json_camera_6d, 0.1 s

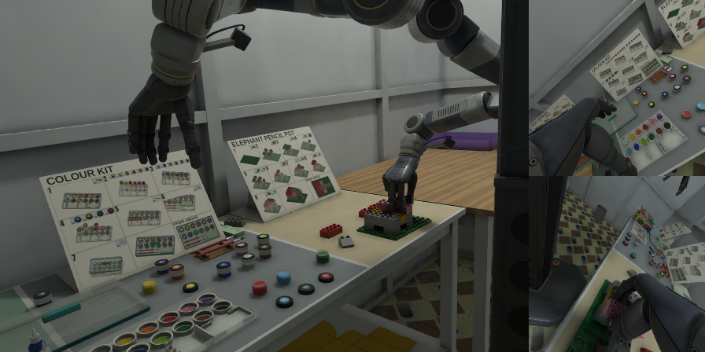R 396 84 1138, 8 98 20, -76 20 -62, 25, tips 15 26 123, 23 66 125, 6 66 124, -10 43 56, -22 41 51. L -140 -28 636, 9 97 21, 65 10 -75, 96, tips 15 12 123, 21 -106 124, 4 -106 125, -13 -107 122, -28 -104 102. Base. Camera 422, -9 -97 -21
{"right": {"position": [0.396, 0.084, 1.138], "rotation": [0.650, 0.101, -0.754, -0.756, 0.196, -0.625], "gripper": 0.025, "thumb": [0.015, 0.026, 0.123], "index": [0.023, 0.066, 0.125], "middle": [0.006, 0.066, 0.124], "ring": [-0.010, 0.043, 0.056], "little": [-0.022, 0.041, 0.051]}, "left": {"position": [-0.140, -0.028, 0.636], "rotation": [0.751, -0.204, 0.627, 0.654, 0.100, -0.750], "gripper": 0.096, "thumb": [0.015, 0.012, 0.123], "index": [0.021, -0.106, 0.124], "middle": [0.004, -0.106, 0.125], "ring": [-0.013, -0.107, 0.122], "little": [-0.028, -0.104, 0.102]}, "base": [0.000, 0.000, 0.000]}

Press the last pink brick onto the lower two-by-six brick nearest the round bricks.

{"right": {"position": [0.396, 0.084, 1.139], "rotation": [0.648, 0.103, -0.755, -0.757, 0.199, -0.623], "gripper": 0.011, "thumb": [0.015, 0.036, 0.122], "index": [0.023, 0.062, 0.124], "middle": [0.006, 0.062, 0.123], "ring": [-0.010, 0.043, 0.056], "little": [-0.021, 0.041, 0.052]}, "left": {"position": [-0.140, -0.029, 0.637], "rotation": [0.752, -0.204, 0.628, 0.653, 0.099, -0.750], "gripper": 0.096, "thumb": [0.015, 0.012, 0.123], "index": [0.021, -0.106, 0.124], "middle": [0.004, -0.106, 0.125], "ring": [-0.013, -0.107, 0.122], "little": [-0.028, -0.104, 0.102]}, "base": [0.000, 0.000, 0.000]}
